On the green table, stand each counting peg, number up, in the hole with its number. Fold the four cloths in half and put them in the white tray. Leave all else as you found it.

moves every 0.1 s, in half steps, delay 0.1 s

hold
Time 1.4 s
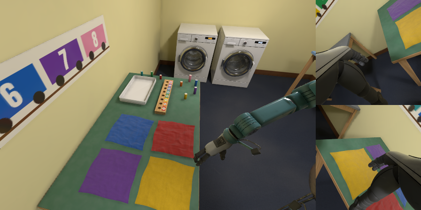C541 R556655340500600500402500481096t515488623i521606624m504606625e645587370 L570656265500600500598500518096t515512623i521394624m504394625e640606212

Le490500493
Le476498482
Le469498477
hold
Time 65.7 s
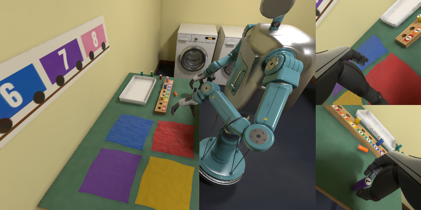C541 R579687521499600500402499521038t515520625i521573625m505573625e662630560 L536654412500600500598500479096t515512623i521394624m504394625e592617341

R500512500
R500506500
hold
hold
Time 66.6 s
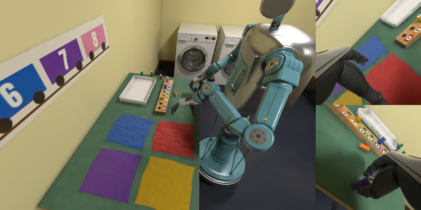C541 R579690521499600500402499521026t515527625i521568625m505569626e662631559 L536654412500600500598500479096t515512623i521394624m504394625e592617341

Rt500505500i500495500m500495500
Rt500505500i500495500m500494500
Rt500506500i500494500m499494500
Rt500503499i500498499m500499499
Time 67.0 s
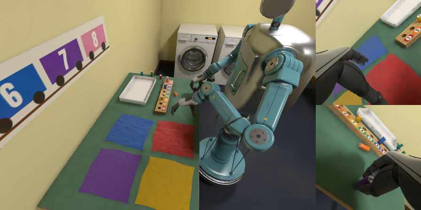C541 R579690521499600500402499521017t516531625i521563626m505563626e662631559 L536654412500600500598500479096t515512623i521394624m504394625e592617341

Rt500507497i500497498m500499498
hold
Rt500508498i499496499m500497499
hold
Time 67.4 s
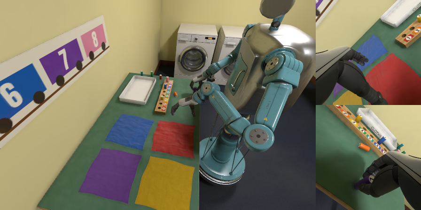C541 R579690521499600500402499521015t515533624i521563625m504563625e662631559 L536654412500600500598500479096t515512623i521394624m504394625e592617341

hold
hold
R500492500
R500484500
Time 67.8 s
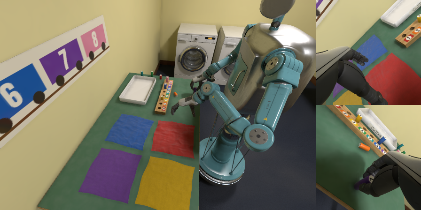C541 R579690521499600500402500521015t515533625i521563625m504563625e662631559 L536654412500600500598500479096t515512623i521394624m504394625e592617341

R498468501
R495456503
R476458511e475488517
R456468521
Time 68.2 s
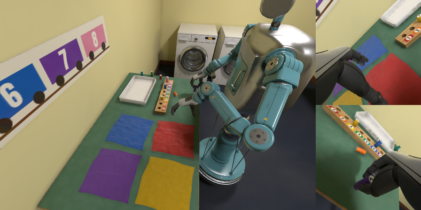C541 R577681522499600500402499521015t515533625i521563625m504563625e660629562 L536654412500600500598500479096t515512623i521394624m504394625e592617341

R444482528
R439490531
R439494531
R439494531
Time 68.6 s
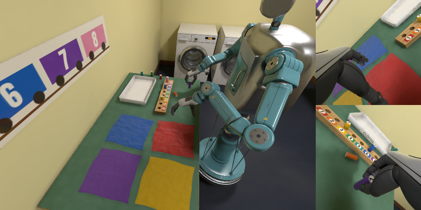C541 R566678528500600500402500521015t515533625i521563625m504563625e653628563 L536654412500600500598500479096t515512623i521394624m504394625e592617341

R437494532500500500500
R437494532
R439494531
R439494531
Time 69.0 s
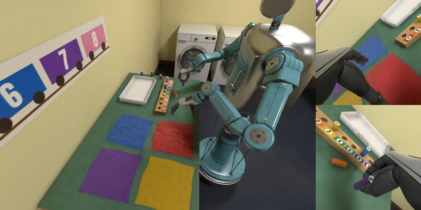C541 R551677535500600500402500521015t515533625i521563625m504563625e641629563 L536654412500600500598500479096t515512623i521394624m504394625e592617341

R436496525500500500500
R434498522
R434498517
R434500517
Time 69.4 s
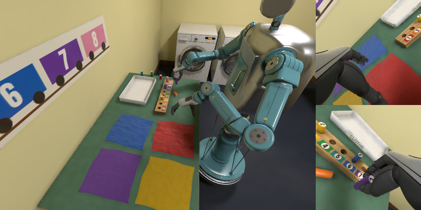C541 R537677540501600500402501521015t515533625i521563625m504563625e630628560 L536654412500600500598500479096t515512623i521394624m504394625e592617341

R433502516
R435502515
R443506512
R455514510
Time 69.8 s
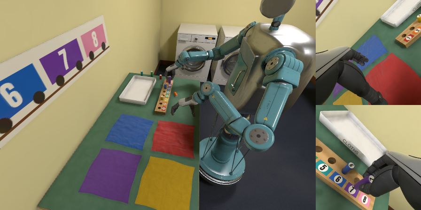C541 R524677543501600500402501521015t515533625i521563625m504563625e620627556 L536654412500600500598500479096t515512623i521394624m504394625e592617341

R473518506
R489516504
hold
R500502500
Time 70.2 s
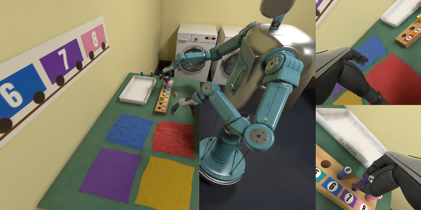C541 R519681544500600500402500521015t515533625i521563625m504563625e615627553 L536654412500600500598500479096t515512623i521394624m504394625e592617341

hold
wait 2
R500502500
R500506500501500502500
R502508499
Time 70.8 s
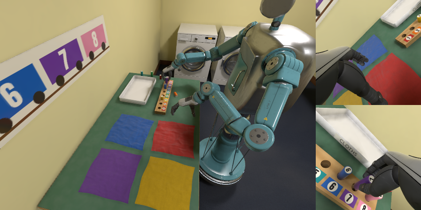C541 R519681544500600500402500521015t515533625i521563625m504563625e615627553 L536654412500600500598500479096t515512623i521394624m504394625e592617341

R502510499501500502500
R502510499
R500512500
R500510500
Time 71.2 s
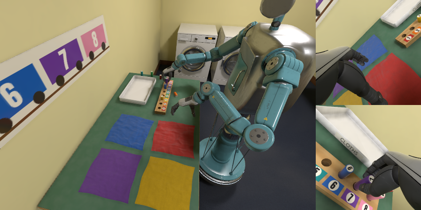C541 R520683544499600501402499521015t515533625i521563625m504563625e615628552 L536654412500600500598500479096t515512623i521394624m504394625e592617341

R500510500
R500510500
R500510500
R500510500
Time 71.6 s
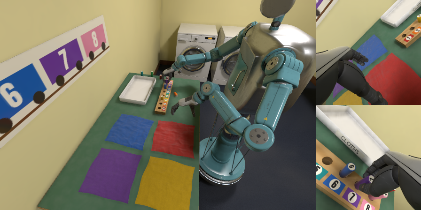C541 R520685544499600501402499521015t515533625i521563625m504563625e615628551 L536654412500600500598500479096t515512623i521394624m504394625e592617341

R500510500
R500508500
R500506500
hold
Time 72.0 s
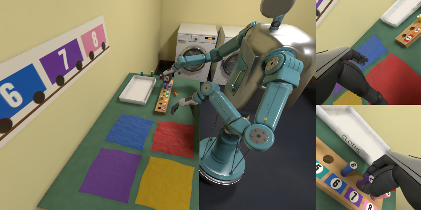C541 R520687544499600501402499521015t515533625i521563625m504563625e615629551 L536654412500600500598500479096t515512623i521394624m504394625e592617341

hold
R500500500
hold
Rt499505499i500496499
Rt500502500i500499500m500499500
Rt500499500i500501500m500501500
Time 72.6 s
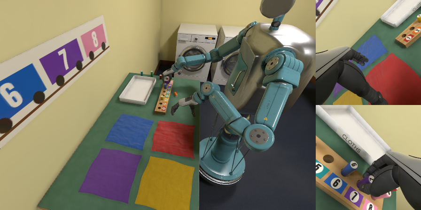C541 R520688544499600501402499521016t515532625i521563625m504563625e615629550 L536654412500600500598500479096t515512623i521394624m504394625e592617341

Ri500502500m500502500
Rt500498500i500502500m500502500
Rt500498500i500503500m500503500
Rt500493500i500505500m500505500
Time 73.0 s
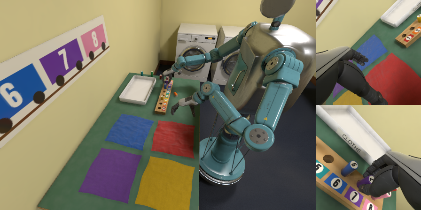C541 R520688544499600501402499521020t515530625i521565626m504566626e615629550 L536654412500600500598500479096t515512623i521394624m504394625e592617341

Rt500491500i500508500m500507500
Ri500505500m500505500
hold
hold
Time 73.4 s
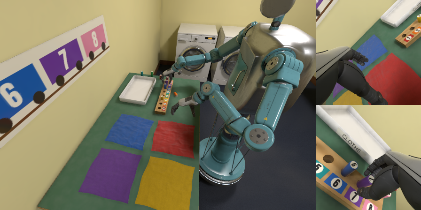C541 R520688544499600501402499521035t515522625i521572626m504572626e615629550 L536654412500600500598500479096t515512623i521394624m504394625e592617341

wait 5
R500492500
R500480500
R500462500e499488519
R502450496502498499500
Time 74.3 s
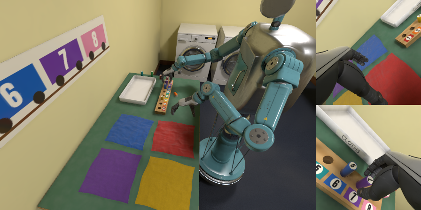C541 R520686544499600501402499521036t515521625i521572626m504572626e615629551 L536654412500600500598500479096t515512623i521394624m504394625e592617341

R511458480507492500500
R520474463513486499500
R527492454518482499500
R529502453518480499500
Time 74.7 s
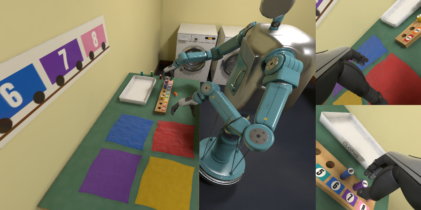C541 R522677540499600506401498515036t515521625i521572626m504572626e617627554 L536654412500600500598500479096t515512623i521394624m504394625e592617341

R530506452518480499500
R530506452518480499500
R529506451519480501500
R529504451519480501500
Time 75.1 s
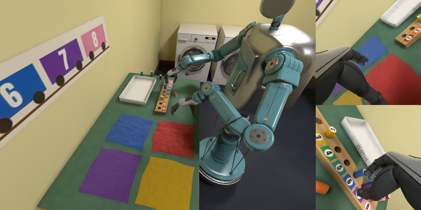C541 R528678531497598520400497500036t515521625i521572626m504572626e620629553 L536654412500600500598500479096t515512623i521394624m504394625e592617341

R529506451518480499500
R529506451518480499500
R530506452518480499500
R529512453518480499500
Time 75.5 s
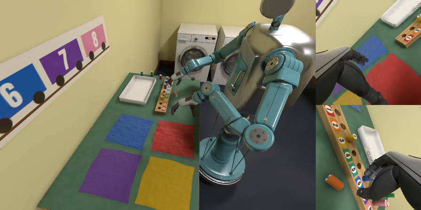C541 R534679521493594533401498485036t515521625i521572626m504572626e621632551 L536654412500600500598500479096t515512623i521394624m504394625e592617341

R522534466513486499500
R513556479507492500500
R506566490
R502562499e504508486
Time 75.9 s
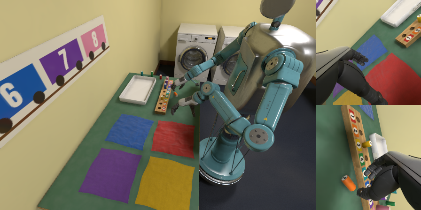C541 R539687513489591541404500474036t515521625i521572626m504572626e623636546 L536654412500600500598500479096t515512623i521394624m504394625e592617341

R501544502
R500526500500500500500
R499518498
R500514500
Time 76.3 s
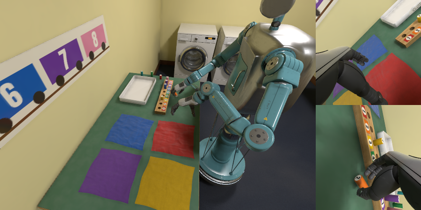C541 R539695513489591541404500474036t515521625i521572626m504572626e623636545 L536654412500600500598500479096t515512623i521394624m504394625e592617341

R500510500
R501508502
R500506500
hold
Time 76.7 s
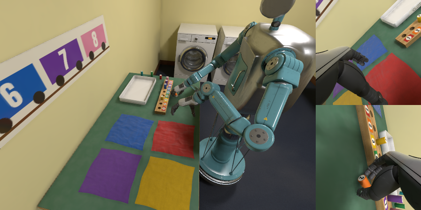C541 R539698513489590541404500474036t515521625i521572626m504572626e624637544 L536654412500600500598500479096t515512623i521394624m504394625e592617341

hold
hold
Rt500509500i500495500m500494500
hold
Rt500509500i500494500m500494500
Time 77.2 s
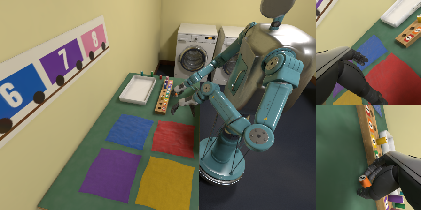C541 R539698513489591541404500474026t515527625i521568626m504568626e624637544 L536654412500600500598500479096t515512623i521394624m504394625e592617341

Rt500507500i500494500m500494500
Rt500506500i500494500m500494500
Rt500501499i500493499m500497499
R501502502t501506498i500497499
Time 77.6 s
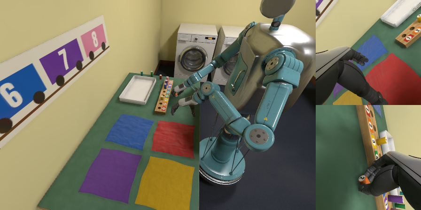C541 R539698513489591541404500474018t515531626i521565626m504564626e624637544 L536654412500600500598500479096t515512623i521394624m504394625e592617341

Rt501509497i500497498
Ri500498499
Rt501507498i500497499
Ri500496499
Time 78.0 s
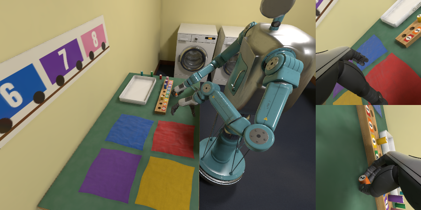C541 R539698513489591541404500474017t515532625i521565625m504564626e624637544 L536654412500600500598500479096t515512623i521394624m504394625e592617341

hold
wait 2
R500492500
R500480500
R498464501494502501500i500497499
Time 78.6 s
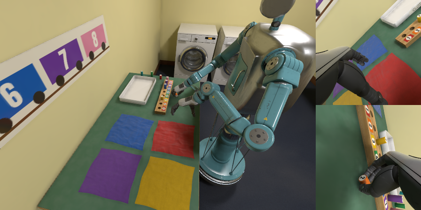C541 R539697513489591541404500474017t515532625i521565625m504564626e624637544 L536654412500600500598500479096t515512623i521394624m504394625e592617341

R499454503485504502500t500505499
R499450503478506501500
R499454503475508501500
R494466497473510502500
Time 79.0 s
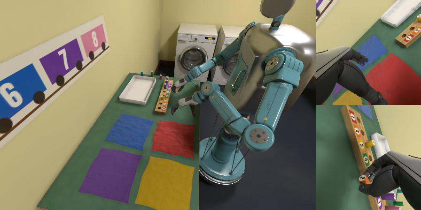C541 R539687513489595530403496477018t515532625i521565625m504564626e625635549 L536654412500600500598500479096t515512623i521394624m504394625e592617341

R488478491471510503500
R484484484471508503500
R482488480471508503500
R481490479471510503500
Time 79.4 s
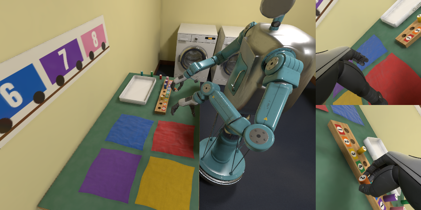C541 R537683510489599510402491485018t515532625i521565625m504564626e626634550 L536654412500600500598500479096t515512623i521394624m504394625e592617341

R482492480472510504500e498502497
R483492482472510504500
R483490482471508503500
R484490479471508503500
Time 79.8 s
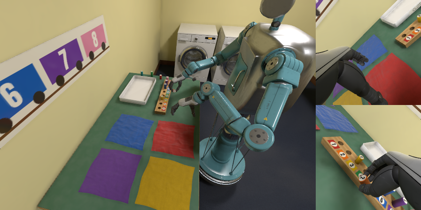C541 R532681505487599490401486495018t515532625i521565625m504564626e625635549 L536654412500600500598500479096t515512623i521394624m504394625e592617341

R482492480473510502500
R482492480473510502500
R483492482471508503500
R485494481472508504500
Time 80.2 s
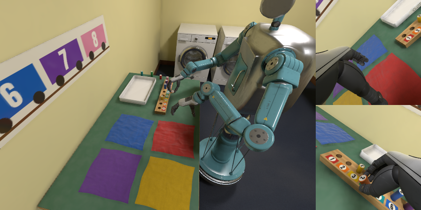C541 R528678499484594468401485506018t515532625i521565625m504564626e625636547 L536654412500600500598500479096t515512623i521394624m504394625e592617341

R485494481472510504500
R484492479471510503500
R484492479471508503500
R482494480471508503500
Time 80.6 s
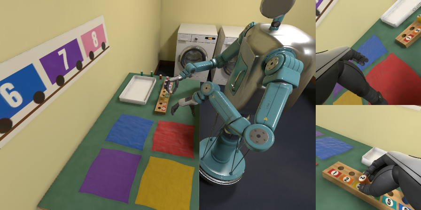C541 R525677495480586453402485514018t515532625i521565625m504564626e625638544 L536654412500600500598500479096t515512623i521394624m504394625e592617341

R482494480471510503500
R482494480473510502500
R480498482474510503500
R474504483472510504500
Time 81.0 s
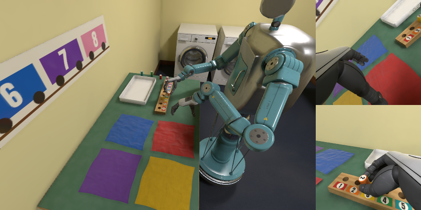C541 R520675490474572436404487525018t515532625i521565625m504564626e624639539 L536654412500600500598500479096t515512623i521394624m504394625e592617341

R470508485471508503500
R469508486471508503500
R467510487471510503500
R468510484471508503500
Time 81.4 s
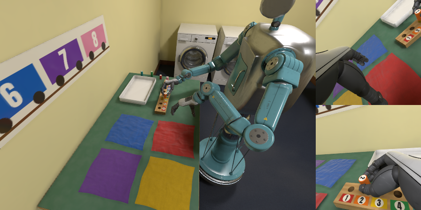C541 R514676486469559425406491533018t515532625i521565625m504564626e620639537 L536654412500600500598500479096t515512623i521394624m504394625e592617341

R468510481474508503500
R474520487480508502500
R484530493486506499500
R489532504491506501500
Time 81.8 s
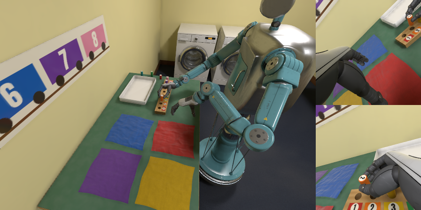C541 R508679482463544418408496539018t515532625i521565625m504564626e610633538 L536654412500600500598500479096t515512623i521394624m504394625e592617341

R495528503496502500500
R500518500
hold
hold
